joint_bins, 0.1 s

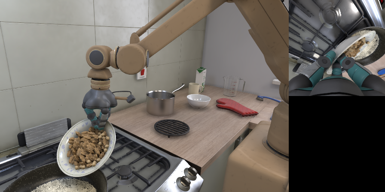R joints -34 40 128 4 88 -69, 525 351 184, -1 8 -100, -23 97 8, 0, tips 0 -14 121, 8 4 119, -8 4 119. Torso joints 232. Camera 11 700 478, 64 -70 -30, -73 -68 2

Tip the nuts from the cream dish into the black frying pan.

122 131 123 117 131 131 38 128 128 128 128 128 128 128 128 128 128
